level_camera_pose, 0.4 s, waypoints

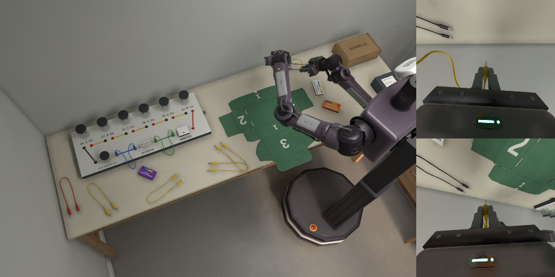R 514 1568 1226, -50 77 40, -62 0 -79, 11. L 341 1568 1293, -16 77 62, -97 0 -25, 11. Base. Camera 2612, 0 89 45, 100 0 0
R628892557450577540438500421011 L585892573484577562403500475011 B500500500

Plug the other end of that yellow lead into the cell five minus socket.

R629892557450577540438500421000 L586892574484577562403500475000 B504511503
